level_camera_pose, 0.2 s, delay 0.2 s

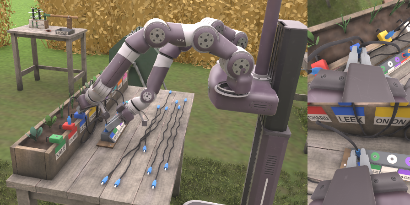R -163 648 1228, -75 66 -8, -11 0 99, 11. L -273 558 1201, -49 67 55, 74 -1 68, 11. Base. Camera 716, 2 39 92, 100 -5 0
R459662557425566492489500599011 L432639550451567555574499568011 B500500500

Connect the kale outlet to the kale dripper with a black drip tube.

R460661557425566492489500599023 L432639550450567555574499568023
